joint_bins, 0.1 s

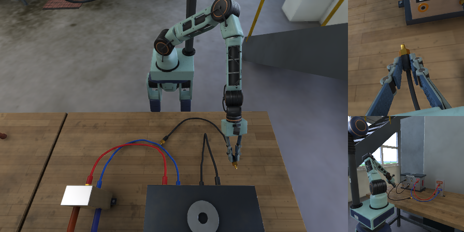R joints -71 49 -46 101 63 10 -22, 606 338 79, 64 10 -76, 16 -99 0, 19. Torso joints 427. Base. Camera 873 88 865, -53 -4 -85, -3 100 -3

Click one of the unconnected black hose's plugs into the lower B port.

132 137 120 118 125 137 139 0 128 128 128 128
